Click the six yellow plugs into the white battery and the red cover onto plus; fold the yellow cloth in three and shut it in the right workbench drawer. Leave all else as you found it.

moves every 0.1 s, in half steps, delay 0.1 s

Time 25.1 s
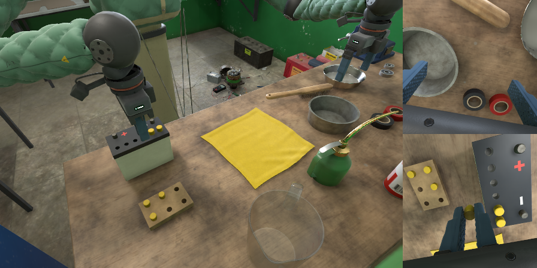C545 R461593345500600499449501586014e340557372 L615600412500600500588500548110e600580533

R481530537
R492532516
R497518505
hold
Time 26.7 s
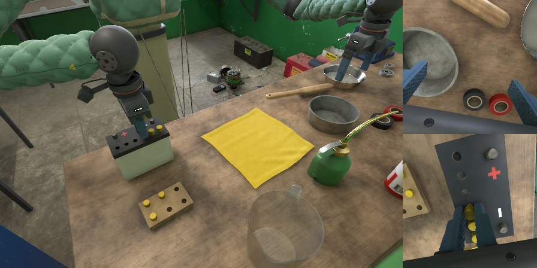C545 R458602352500600500449500586014e334561376 L615599412500600500588500548110e600580533

R497516501
R497518501
R497516501
hold
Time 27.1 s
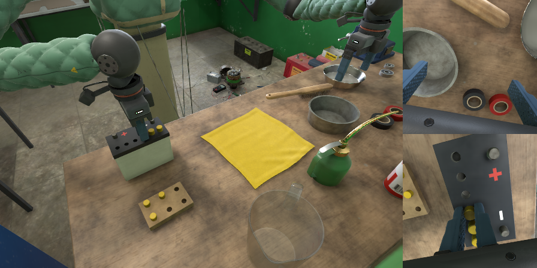C545 R458603352500600500449500586014e334561376 L615600412500600500587500548110e600580532

R497504503
R497496503
hold
R497494503
hold
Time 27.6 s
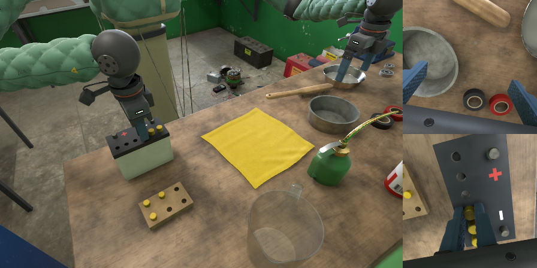C545 R458603352500600500449500586014e334561376 L615600411500600500588500548110e600580532

hold
R497496503
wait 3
R497496503500500500514
R497496503500500500510
hold
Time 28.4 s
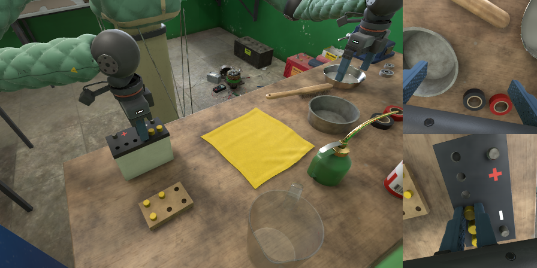C545 R458603352500600500449501586014e334561377 L615600411500600500588500548110e600580533

hold
hold
R500498500
R500496500
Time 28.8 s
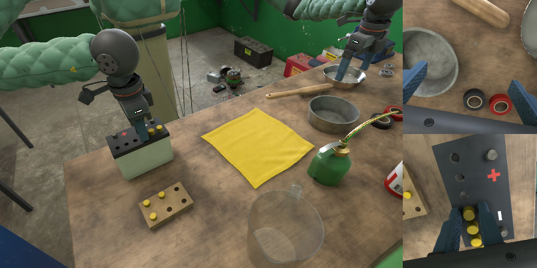C545 R458603353500600500449500586024e334561377 L614599412500600500588500548110e600580533

R500480500
R501460498500500500504
R510458474
R523470440
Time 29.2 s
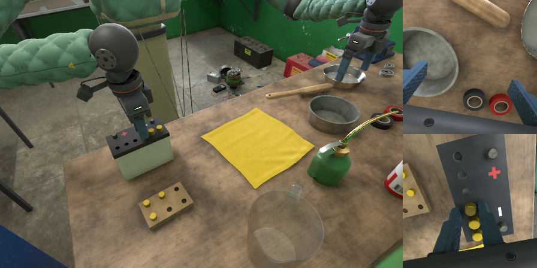C545 R458599352500600500449500586028e334560376 L615600411500600500588500548110e600580533

R533492418
R535514415
R531540424
R525562437
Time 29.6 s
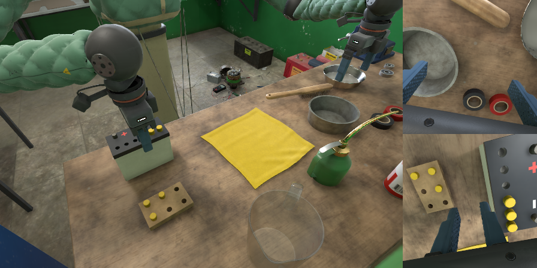C545 R464597336500600501449500586028e344559372 L615600411500600500588500548110e600580532

R519576449
R515578458498502499500
R509568476
R503556488
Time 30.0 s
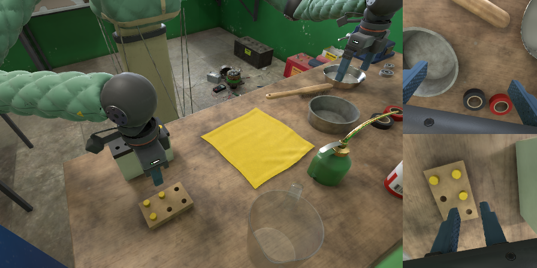C545 R469612324500600501449499586028e351564372 L615600411500600500588500548110e600580533

R499534497
hold
hold
hold
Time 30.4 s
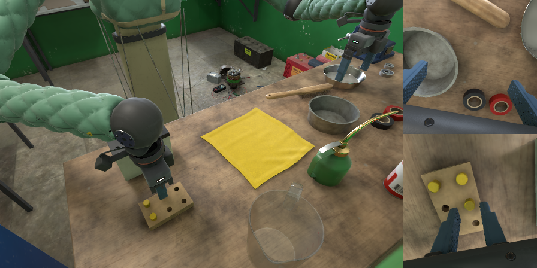C545 R470620323500600500449500586028e353567373 L615600411500600500588500548110e600580533

R497510501
R497522501
R497528501
R498524499
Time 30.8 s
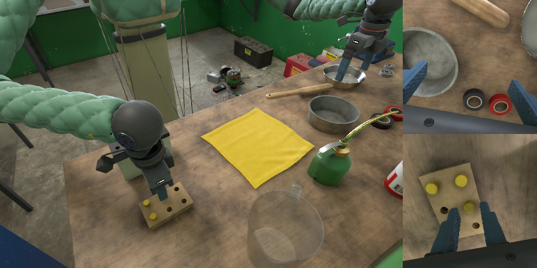C545 R470623323500600500449500586028e353568373 L615600412500600500587500548110e600580533

R497516501
hold
hold
R499496502500500500472
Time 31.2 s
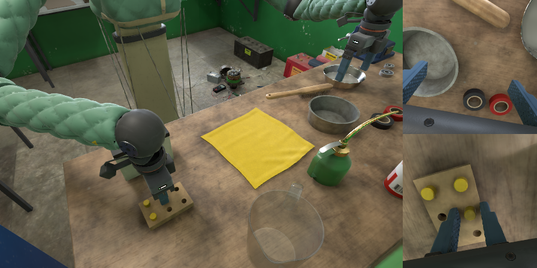C545 R470627323500600500450500586028e353569374 L615600411500600500588500548110e600580533

hold
hold
R497498501
R497494501
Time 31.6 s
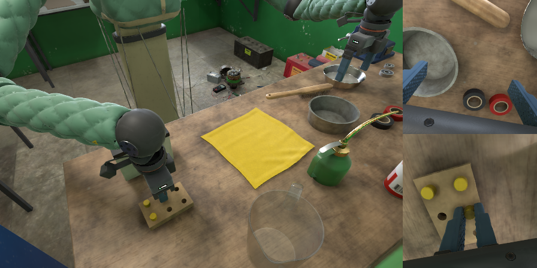C545 R470627323500600500450500586014e353569374 L615600412500600500588500548110e600580533

R497476503e512490492
R495452506
R485428519
R477414536
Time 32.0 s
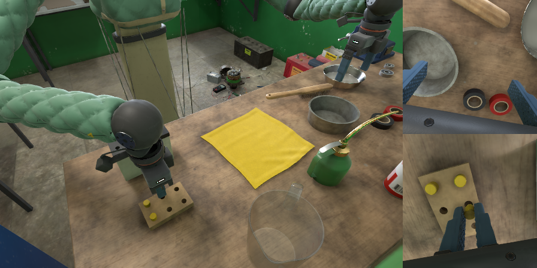C545 R469620324500600500450500586014e352567373 L615600411500600500588500548110e600580533

R470408546
R466410550
R462420555
R457428564
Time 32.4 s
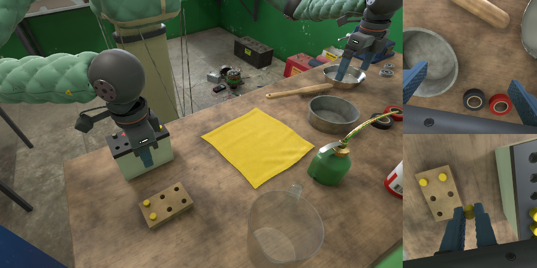C545 R463601333500600499450501586014e344561373 L615599412500600500587500548110e600580533

R451454572
R451480574e455492512
R465514552
R481532527
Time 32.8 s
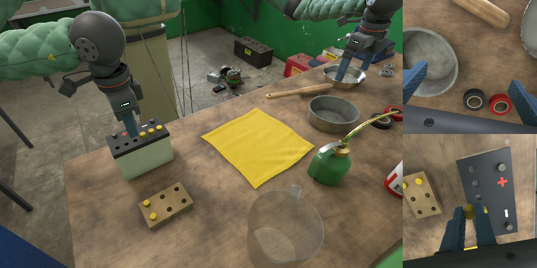C545 R454594348500600499449501586014e332557375 L614600412500600500587500548110e600580533

R493526510
hold
hold
hold
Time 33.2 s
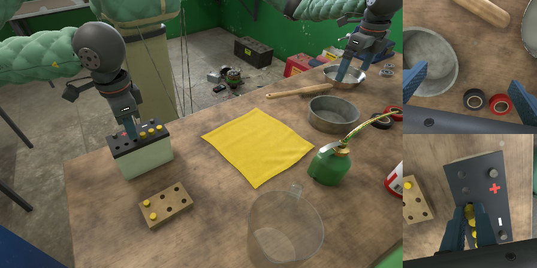C545 R453599349500600500450500586014e330558377 L615600411500600500587500548110e600580532

hold
hold
R501502503
R501506503
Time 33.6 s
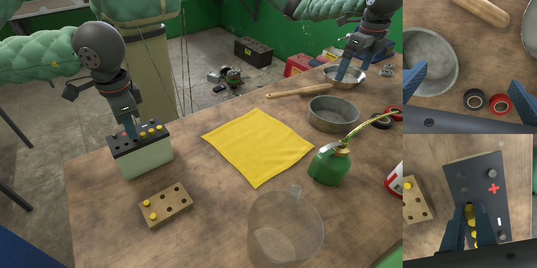C545 R453598349500600500450500586014e330558377 L614599412500600500588500548110e600580532

R501508503
R499508502
R499508502
R497508501
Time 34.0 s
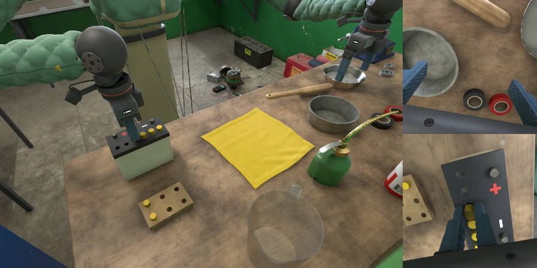C545 R453601349500600500450500586014e330559377 L614600411500600500588500548110e600580532

R499510502
R499514502
R499516502
R499520502
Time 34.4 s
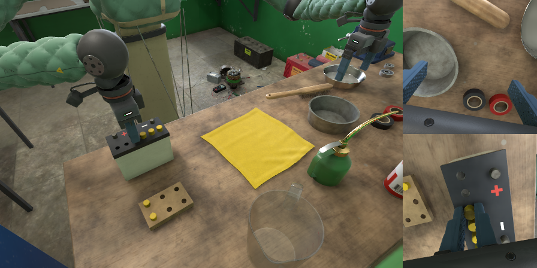C545 R453602349500600500450500586014e330560377 L614599412500600500588500548110e600580532

R499518502
hold
R498506504
R498498504
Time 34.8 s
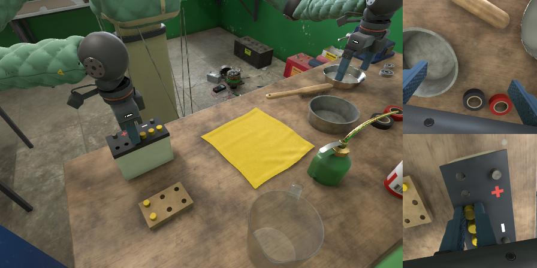C545 R453603349500600500450500586014e330560377 L615600412500600500587500548110e600580532

R498496504
hold
hold
hold
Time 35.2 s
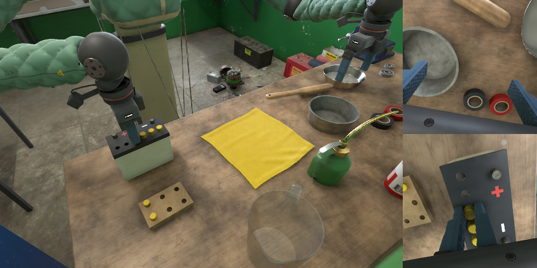C545 R453603349500600500450500586014e330560377 L614600411500600500588500548110e600580532

R498496504500500500515
R498496504500500500510
hold
hold
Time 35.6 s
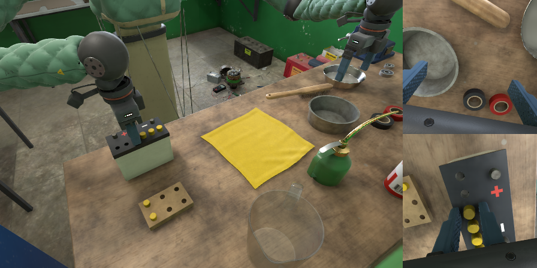C545 R453603350500600500450500586024e330560378 L614599411500600500588500548110e600580533

R500494500
R499474497
R502456490500500500504
R513466458
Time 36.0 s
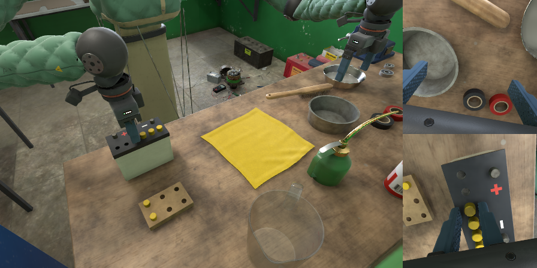C545 R453600349500600500450500586024e330560377 L614600411500600500588500548110e600580532

R526492424
R533518409
R532538407
R530552410
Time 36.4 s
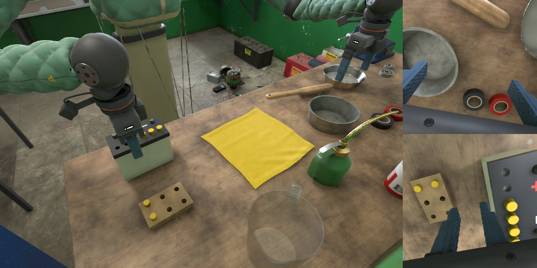C545 R459600333500600501449500586028e338559374 L615600411500600500588500548110e600580532

R529554412
R528556416
R524554423
R517554448e556510493
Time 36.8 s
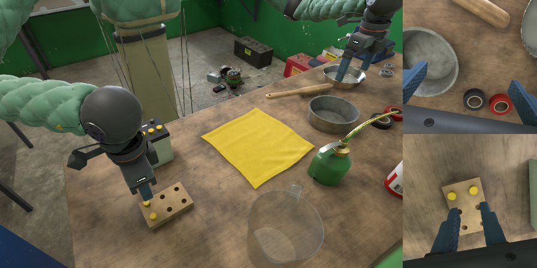C545 R465612314500600501450499586028e350562371 L614600411500600500588500548110e600580533

R507548475e538512498
R500530491
hold
hold
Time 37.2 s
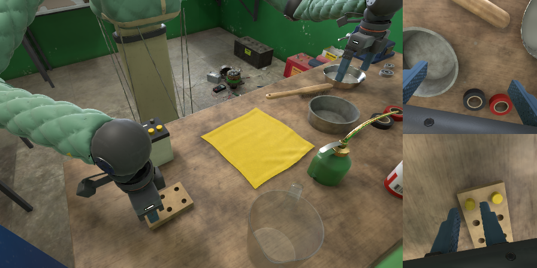C545 R467620309500600500450500586028e355564371 L615600411500600500588500548110e600580533

hold
R499510502500498500500
R499522502
R497528501
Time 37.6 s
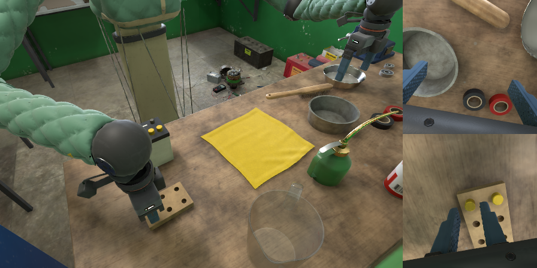C545 R467622309500600500449500586028e356564371 L615600412500600500587500548110e600580533

R497526501
R497514501
hold
hold
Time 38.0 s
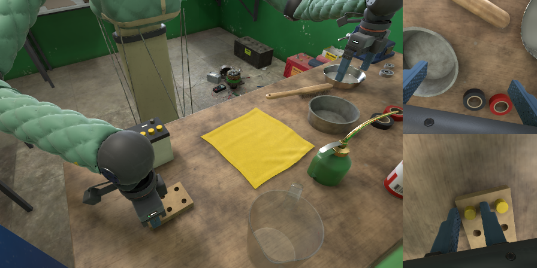C545 R467627309500600500449500586028e356566372 L615600411500600500588500548110e600580533

R499498502500500500472
R499498502
hold
hold
hold
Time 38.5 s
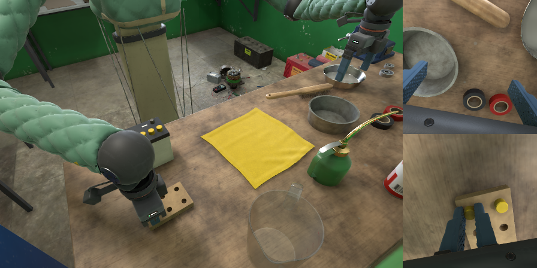C545 R467627309500600500449500586014e356566372 L615600411500600500588500548110e600580533

hold
R497486501
R497466503
R492442514
R482426534
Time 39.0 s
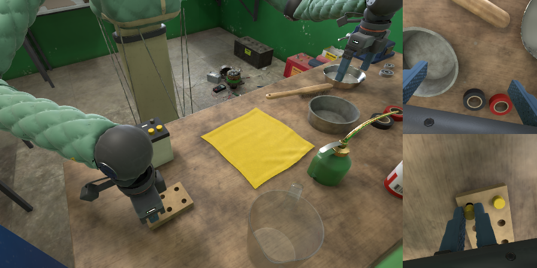C545 R467622309500600500449500586014e356565371 L615600411500600500588500548110e600580533

R473420549
R467420558
R465422561
R466426566
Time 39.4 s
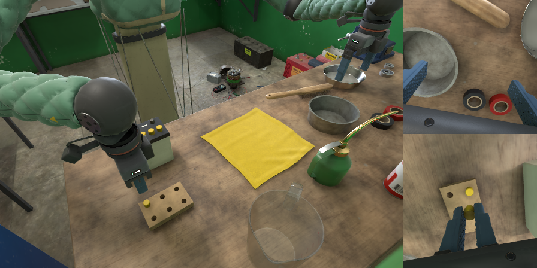C545 R462606319500600499449501586014e347561372 L614599412500600500588500548110e600580533

R462436573e461480504
R460450578e456484509
R456468581e457492513
R457488584
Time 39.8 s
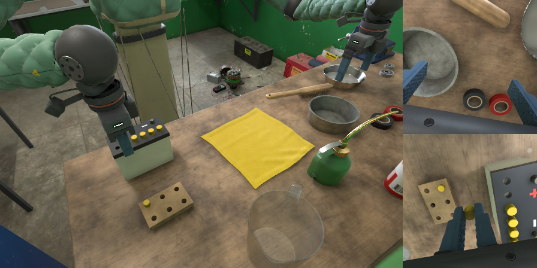C545 R454594335500600499449501586014e335556373 L615599411500600500587500548110e600580533

R464508569
R478530538
R492532514
R497518505
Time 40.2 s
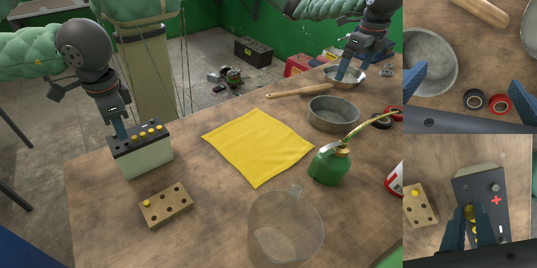C545 R448597346500600500449500586014e326556377 L614599412500600500587500548110e600580533

hold
hold
hold
hold
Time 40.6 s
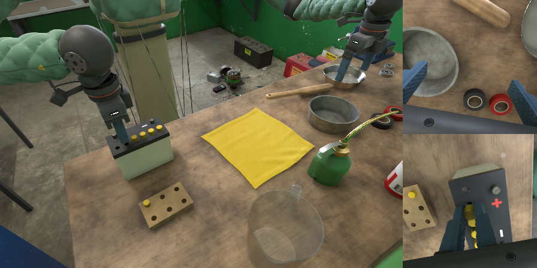C545 R448599347500600500449500586014e326557378 L614600411500600500588500548110e600580532

hold
R499496502
hold
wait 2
R499502502
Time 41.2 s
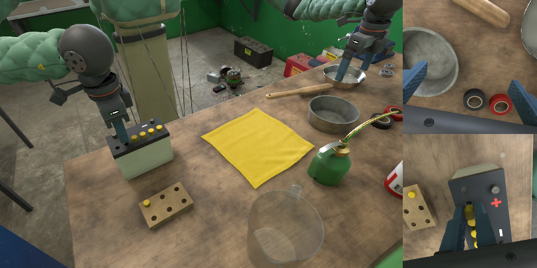C545 R448598347500600500449500586014e326557378 L614600411500600500588500548110e600580532

R500506500
R500508500
R499508502
R499508502
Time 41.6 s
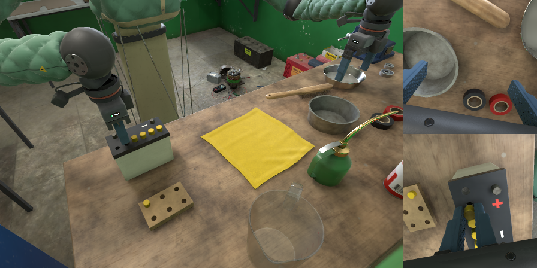C545 R448600346500600500449500586014e326557378 L614600411500600500588500548110e600580533

R499508502
R499510502
R499514502
R499516502
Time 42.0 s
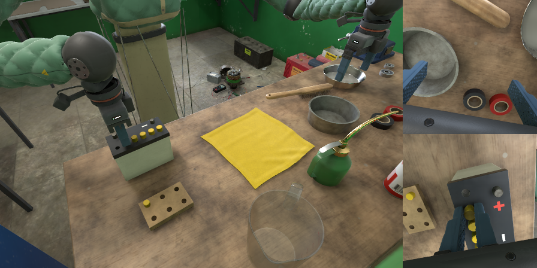C545 R448602346500600500449500586014e326558378 L614599411500600500588500548110e600580532

R499518502
R499518502
hold
R498504504
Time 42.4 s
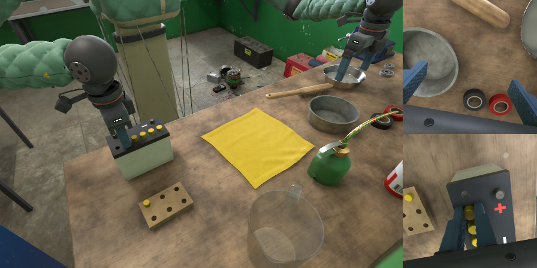C545 R448603346500600500449500586014e326559379 L614599412500600500587500548110e600580532

R498496504
hold
R498494504
hold
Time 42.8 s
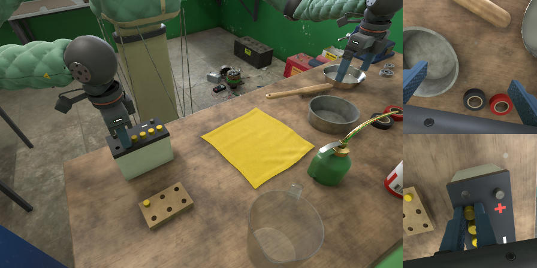C545 R448603346500600500449500586014e326559379 L615600411500600500588500548110e600580532

hold
R499494502500500500515
R499494502500500500510
hold
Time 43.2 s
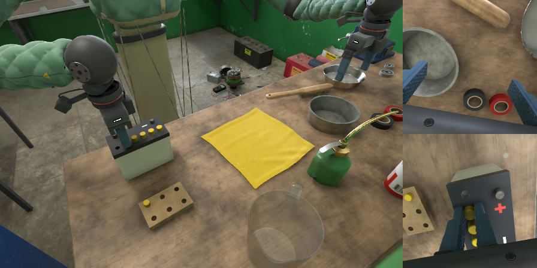C545 R448603346500600500449500586024e326559379 L614599411500600500588500548110e600580533

hold
R499496502
R499478502
R503460495500500500504
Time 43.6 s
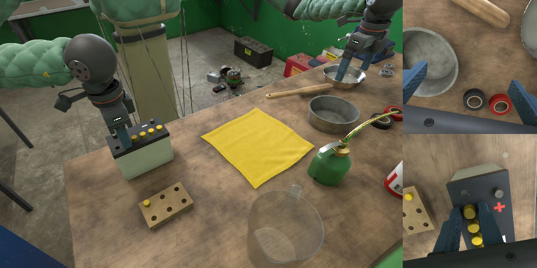C545 R448602347500600500449500586024e326558379 L614600411500600500587500548110e600580533

R516460465
R529474436
R539498421
R540518417
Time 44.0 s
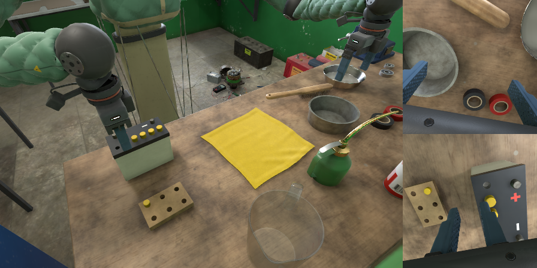C545 R452596337500600500449500586028e331557376 L614599412500600500587500548110e600580533

R535546428
R528564438
R521576450
R515576463e543524498
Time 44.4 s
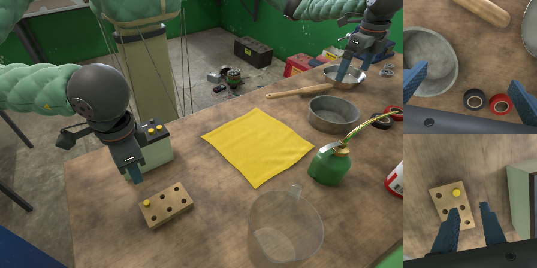C545 R460607322500600501449499586028e342560373 L615600411500600500588500548110e600580533

R507568479
R502550490
R500526500
R499508502
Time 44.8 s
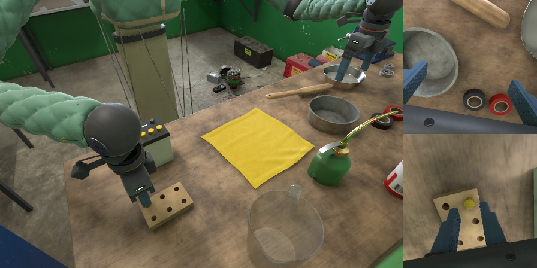C545 R462620317499600500449499586028e347564373 L614600411500600500588500548110e600580533

hold
hold
R497510501
R497522501
R497528501
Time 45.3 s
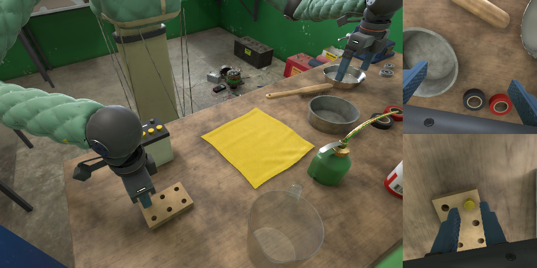C545 R462621317500600500449500586028e347565373 L615600412500600500588500548110e600580533

R498524499
R499514502
R499502502
hold
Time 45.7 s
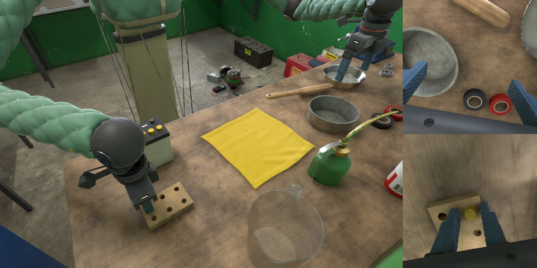C545 R462627317500600500449500586028e348567374 L615600411500600500588500548110e600580533

R497496501499502497472
hold
R497498501500500500500
hold
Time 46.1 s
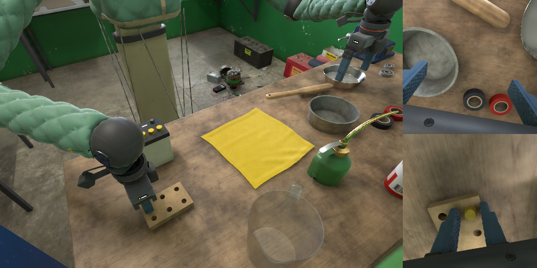C545 R461627317501600500450501586028e347567374 L615600412500600500588500548110e600580533

hold
hold
hold
hold
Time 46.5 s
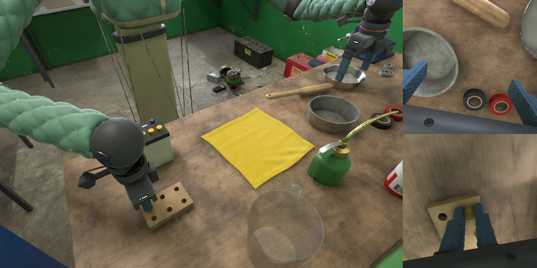C545 R461627317500600500449500586014e347567374 L615600411500600500588500548110e600580533

R499494502
R498474504
R495450506
R485428519
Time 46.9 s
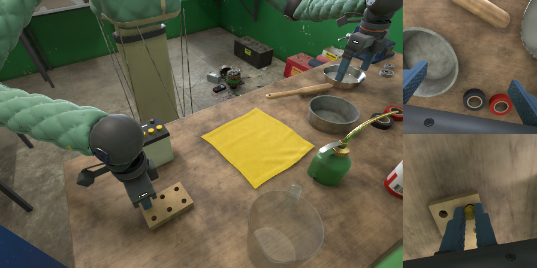C545 R461623317500600500449500586014e347566374 L615600411500600500588500548110e600580533

R473416536
R467408544
R464408550
R459418556e464470501
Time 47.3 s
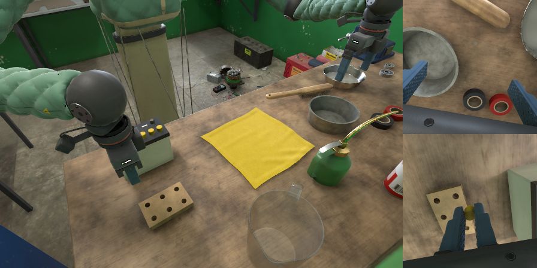C545 R456606325500600499449501586014e340561374 L614599412500600500588500548110e600580533

R454428562e456470504
R450452572
R448482575
R462512553
